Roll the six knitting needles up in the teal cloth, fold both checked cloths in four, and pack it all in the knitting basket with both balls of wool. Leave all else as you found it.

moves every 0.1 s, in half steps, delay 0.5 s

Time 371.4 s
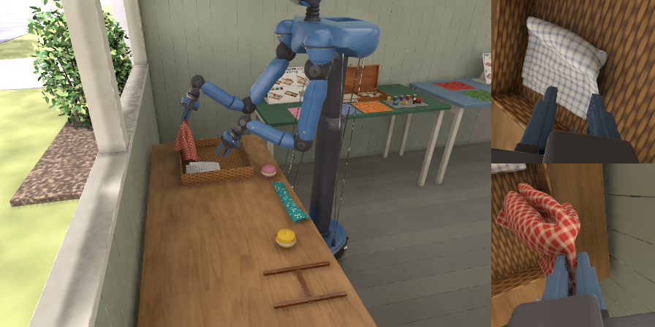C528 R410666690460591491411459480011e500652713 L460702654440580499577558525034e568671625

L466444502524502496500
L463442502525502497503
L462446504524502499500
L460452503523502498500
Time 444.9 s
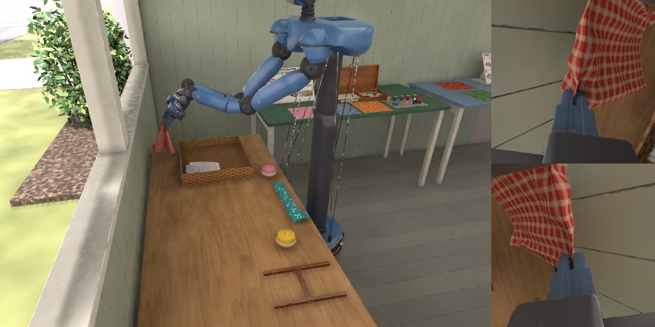C528 R380666698439574472427434484003e490649726 L386666669434575491573566516002e501631652

R500516500 L500514500
hold
hold
L503500499
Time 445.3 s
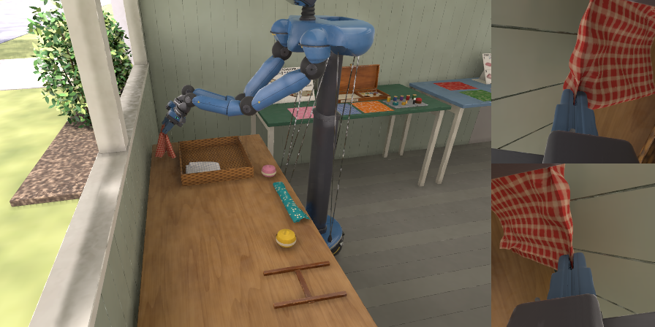C528 R379674697436572472429431485003e493651726 L385674669432573490571569515002e502632652

hold
hold
hold
L500498500
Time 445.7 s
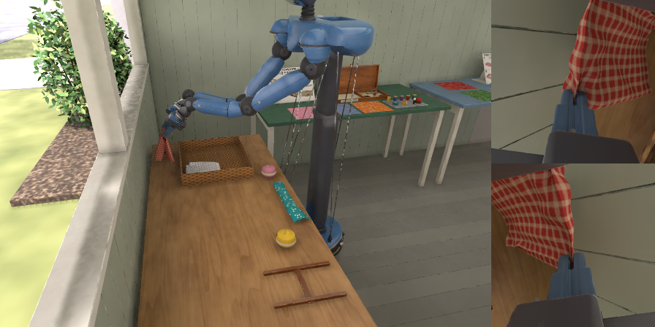C528 R379678697436571472430431485003e494652726 L385678669431572490570569515002e502632652

hold
hold
hold
hold
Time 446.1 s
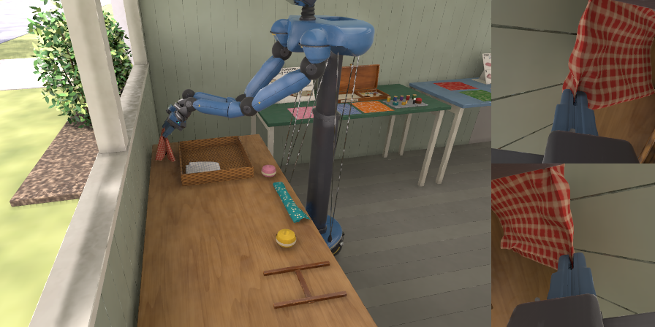C528 R379678697436571472429431485003e494652726 L385678669431572490570569515002e502633652

hold
R506512502499500502500 L504512500499500502500
R511524502500500504500 L511526502498500503500
R515532503498500506500 L515534503500500504500
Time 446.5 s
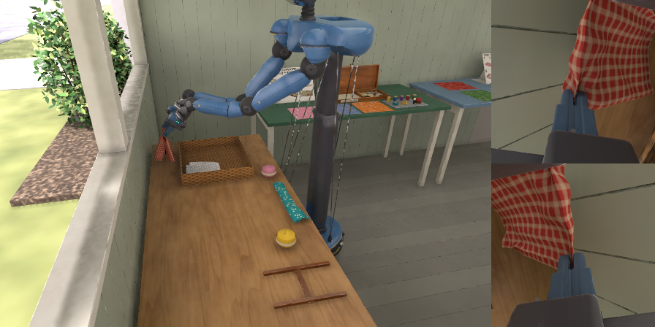C528 R379678697436571472429431485003e494652726 L385678669431572490570569515002e502633652

R517532504498500506500 L517532504498500506500
R520530506500500504500 L521530504498500506500
R523526505500500504500 L523526505500500504500
R524524504 L523524505500500504500
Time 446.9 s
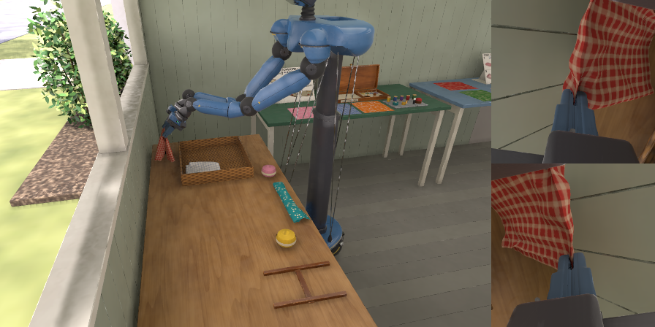C528 R379679697436571472430430485003e494652726 L385679669431572490570570515002e502633652

R526522505500500504500 L526522505
R527520506 L527520506499500502500
R529518507 L529518507499500502500
R531518508 L532518506
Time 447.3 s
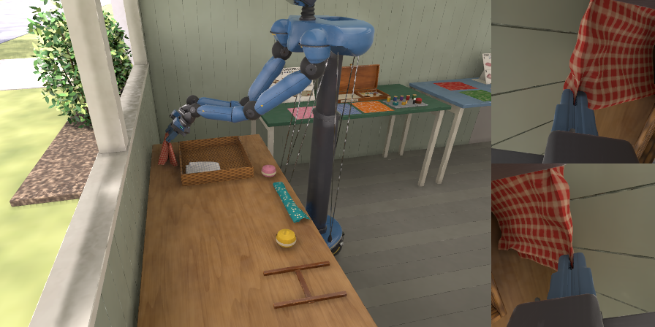C528 R383686698433568471432428485003e500657728 L389687669428569489567572515002e507639652

R533518507 L533518507
R534518506 L533518507
R534518506 L534518506
R535516508 L536518507
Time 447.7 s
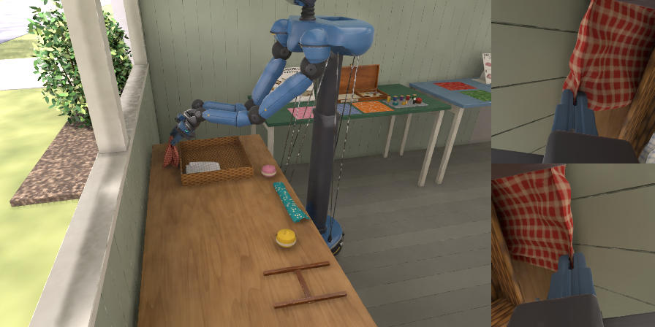C528 R388692699431567471434426486003e507661729 L394692671427567489566574514002e513645651

R537516509 L538516508
R538518508 L538516508
R540518509 L540518509501500498500
R541518510500500496500 L541518510502500497500
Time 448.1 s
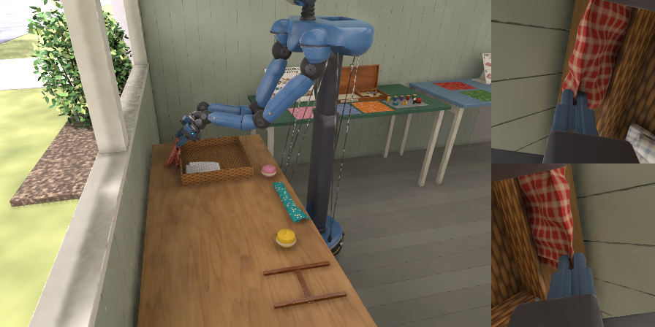C528 R396696701431566471434426486003e515664730 L402696672427567489566574514002e519651651

R541518510 L542518508500500496500
R541518507502500494500 L541518507500500496500
R538518508502500494500 L538518508502500494500
R536518507500500496500 L538518508
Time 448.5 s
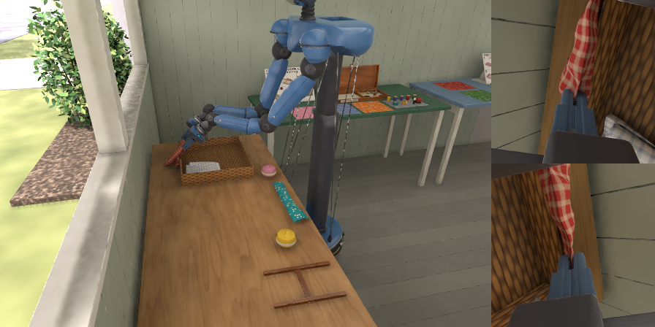C528 R404700703431567471434426486003e523667731 L410700674427567489566574514002e527656650

R535516508500500496500 L533516507500500496500
R533514507500500496500 L533516507500500496500
R533514507500498496500 L533514507500500496500
R533516507502498497500 L533516507500500496500
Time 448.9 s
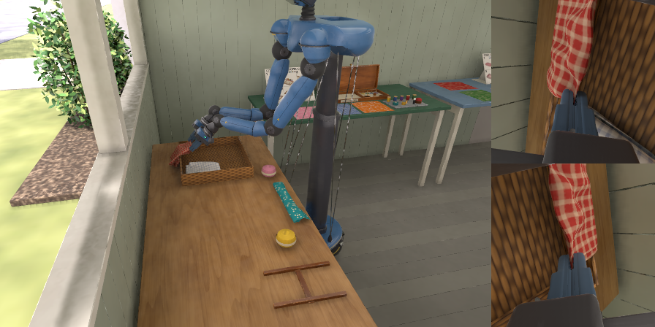C528 R413704705434569471432428485003e531669733 L419704676429569490568572515002e534660649

R532516506502500497500 L532514506500500496500
R532514506500500496500 L532516506502500494500
R532514506502500494500 L532516506
R536518507502500494500 L536518507500500496500
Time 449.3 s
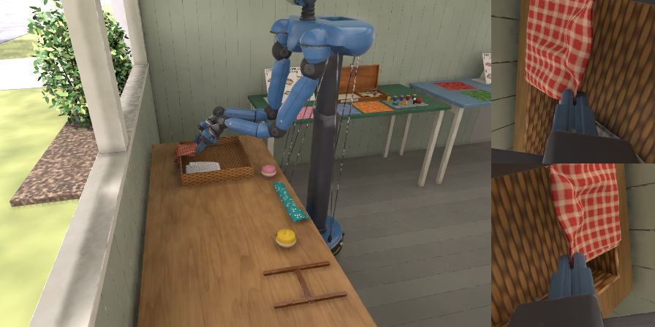C528 R421708706436571472429431485003e537670734 L427708678431572490570569515002e539663648

R538520508500500496500 L537518509500500496500
R540522509500500496500 L540520509502500497500
R540520509500500496500 L540520509502500497500
R533518507500500496500 L532518506500500496500
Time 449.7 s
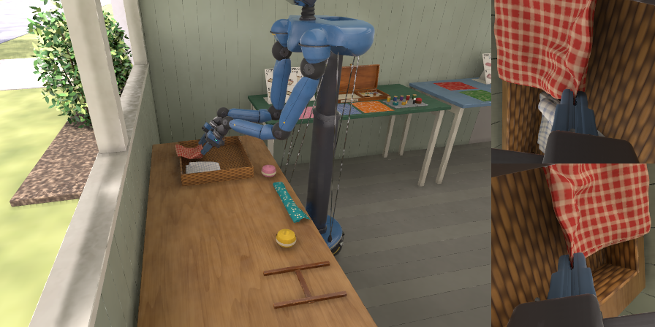C528 R428711708439574472427433484003e543671735 L434711679434575491573566516002e543665647

R523514505502500497500 L524514504500500496500
R512506503 L512506503
R504502500 L504502500
hold
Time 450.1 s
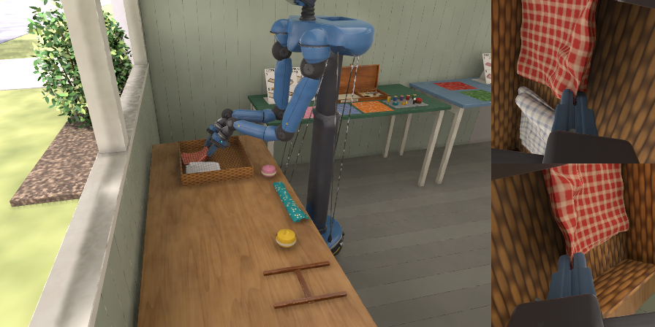C528 R436716710442576472425436484003e550671735 L443716681437577491575564516002e548666645

hold
R500498500500500500523 L500500500500500500524
hold
hold
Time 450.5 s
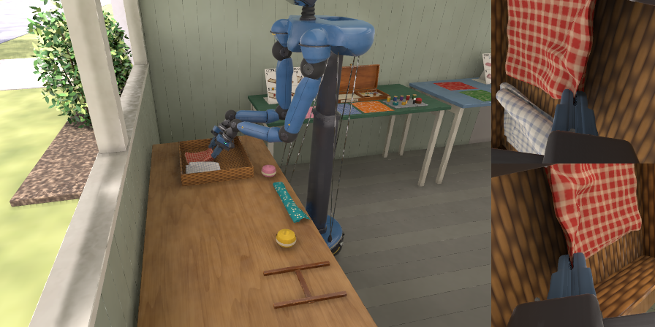C528 R442718711443578473423438483003e554671736 L448718682439579492577562517002e551667644

hold
R500500500
hold
L500498500
R506496502 L504496500
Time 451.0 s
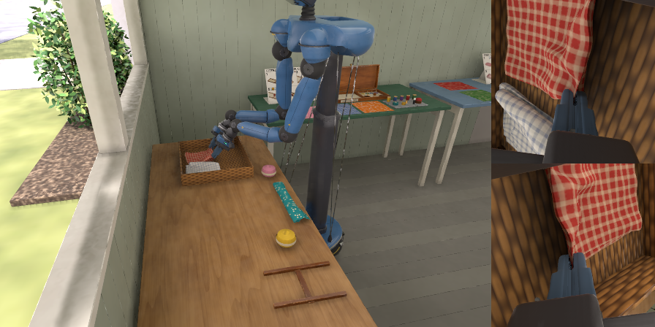C528 R442719711443578473423438483003e554671736 L448719682439579492577562517006e551667644

R511492502 L511492502
R517486504499500497500 L517486504501500498500
R521482504500500496500 L520482506500500496500
R519480503 L520480506500500496500
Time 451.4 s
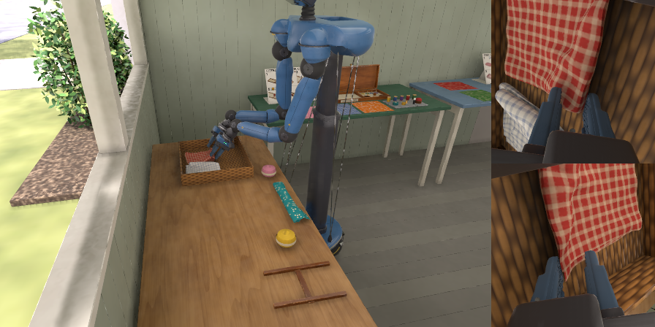C528 R442719711443578473423438483026e554671736 L448719682439579492577561517026e551667644

R517478504500500496500 L517476504500500496500
R514472504501500491500 L514470500503500492500
R508464505503500488500 L512466496503500488500
R507458504504500483500 L511460490503500485500
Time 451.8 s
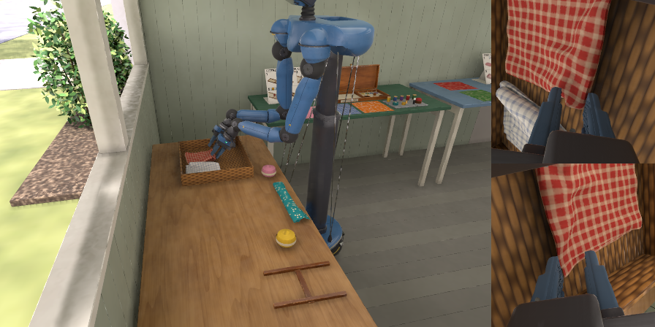C528 R444717711444578473423439483026e556671736 L450717683439579492577561517026e553668644

R507456504505500482500 L510456488504500483500
R504462505504500483500 L508462488504500483500
R504470505501500487500 L505470492501500487500
R503484502 L503484495500500493500
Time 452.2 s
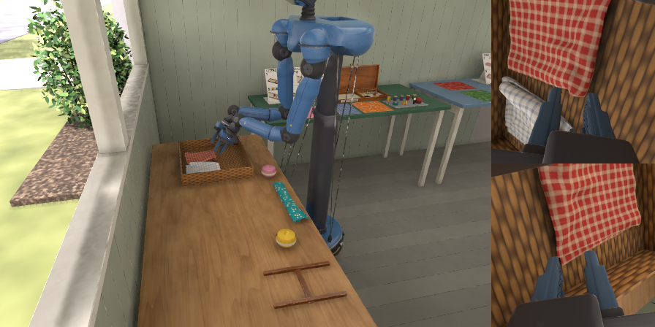C528 R448712712447581474420442483026e558671736 L454711684443582493580557517026e554668643

R500494500501500498500
L500498500
hold
hold
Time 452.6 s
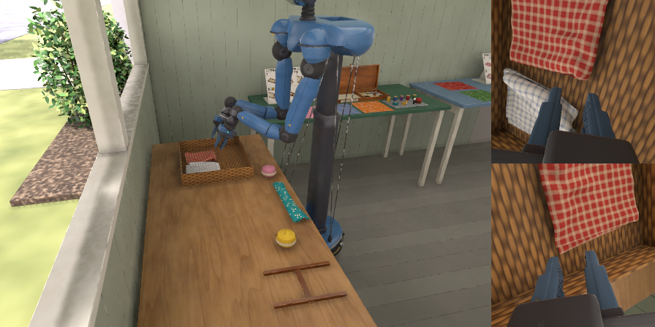C528 R449703714458588476414453481026e551671736 L456703681453588495586547519026e551667644

hold
B497502500
B488507500
B476514499
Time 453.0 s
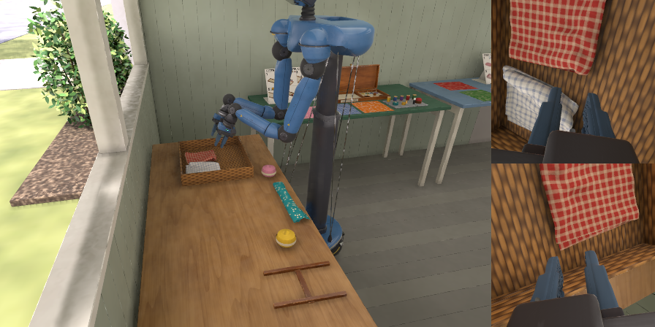C528 R450700714461589477412456481026e549671735 L457701681456590496588544519026e550667644

B465520498
B459524498
B458524499
B462522499
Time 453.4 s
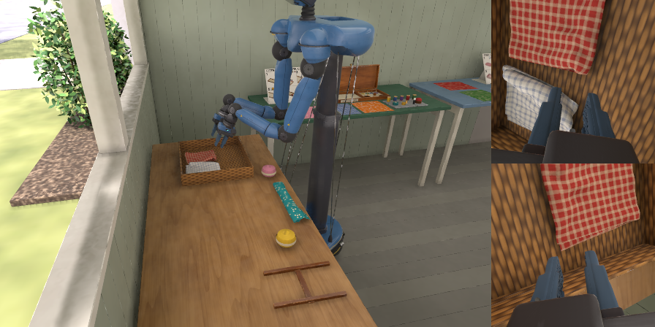C528 R450701714461589477412456481026e549671735 L457701680456590495588544519026e550667644

B470517498
B482510499
hold
hold
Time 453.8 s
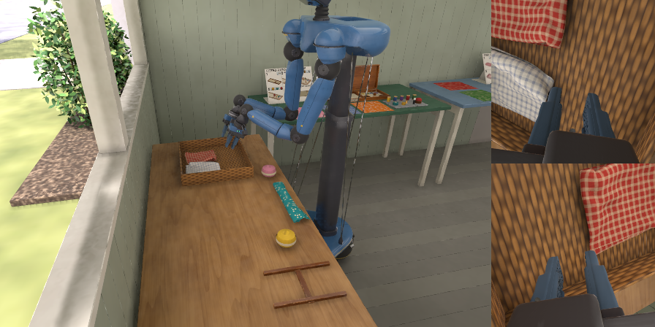C528 R469700709460589477412456481026e565671731 L476700675456590496588544518026e565667639

hold
hold
hold
R509494494498506499505 L514494483501500498504
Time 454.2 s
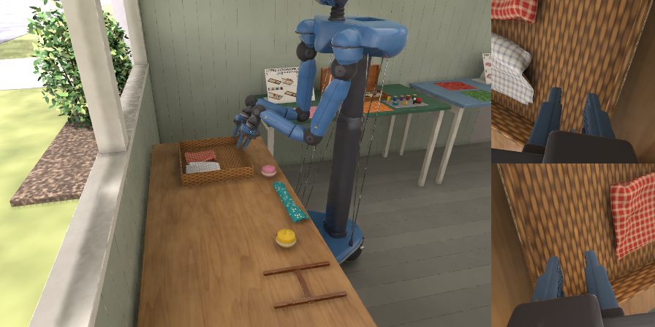C528 R482700705460589477412456481026e580671726 L489700672455589496588545518026e580667635

R510494488498512496509 L519492467500500496508
R511494483497516493500 L524492456500498493500
R512492482495518492509 L529490445498498492504
R517490478495522490500 L533488433499498490500
